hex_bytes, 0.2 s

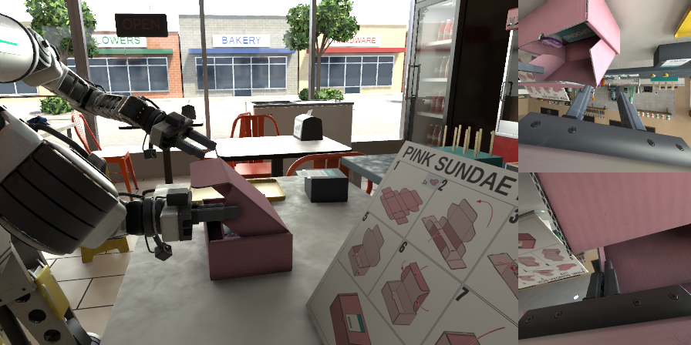R -51 229 600, 99 0 15, -15 -5 99, 2. L -131 161 841, 87 43 -26, 36 -19 91, 46. Base. Camera 357, 0 25 97, 100 2 0

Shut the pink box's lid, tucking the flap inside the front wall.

800800800800800800FEF7427CD8219A09208FD94B800800800
